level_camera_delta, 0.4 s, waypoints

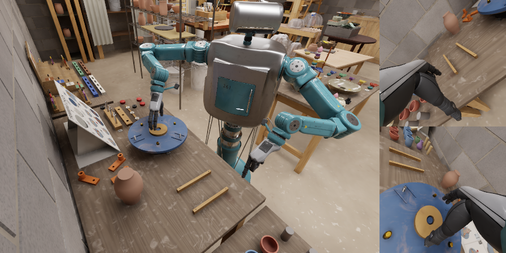R -139 558 763, 0 100 0, -23 0 -97, 96, tips 15 -12 123, 24 106 124, 6 105 125. L 275 593 506, 0 100 1, 79 0 61, 72, tips 15 12 123, 16 -106 124, 6 -44 74. Base. Camera 706, 2 61 79, 100 -3 0

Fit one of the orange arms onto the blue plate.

R493494494500508500477t500518502i500483502m500490500 L500500500500499500499t500499501i500501500m500500501 B500499500
